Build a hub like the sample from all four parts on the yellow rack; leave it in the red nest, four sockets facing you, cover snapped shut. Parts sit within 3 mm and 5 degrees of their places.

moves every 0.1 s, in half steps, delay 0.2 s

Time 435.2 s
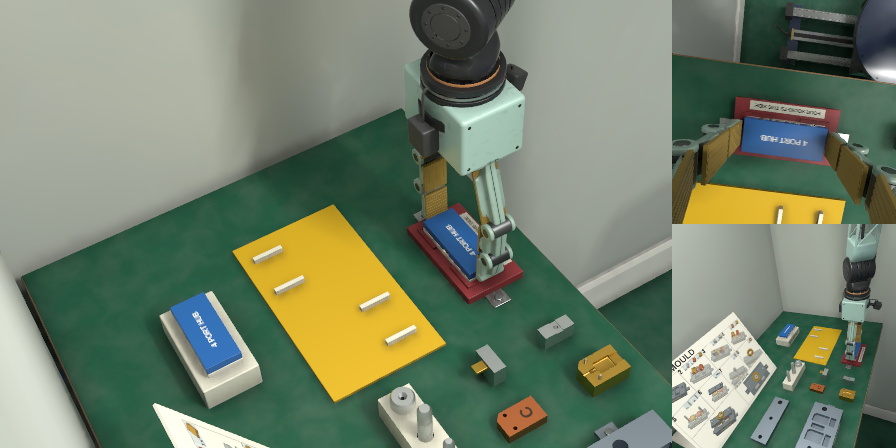C547 R521739466502600498548498412109e550540449

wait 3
R500500500500500500490
R500498497
R498496499
R500494500
hold
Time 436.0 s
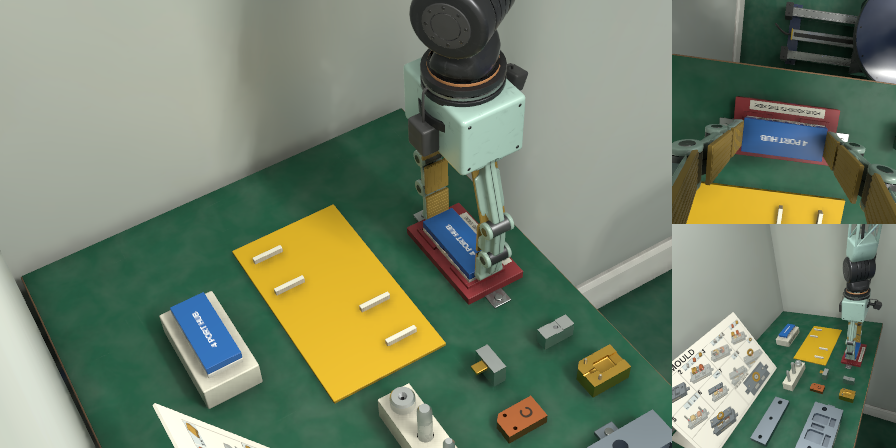C547 R521738466502600498548498412103e550540449

R500498500
hold
hold
R500502500
hold
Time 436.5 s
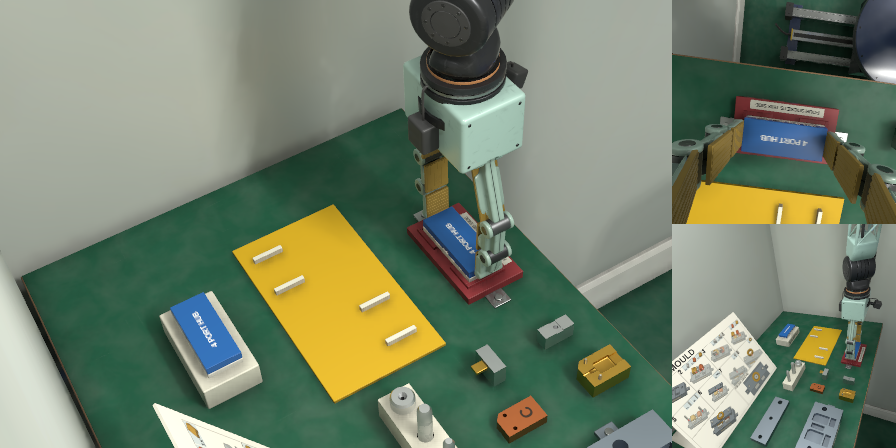C547 R521738466502600498548498412103e550539449

R500504500
R500504500
R500506500
R500504500
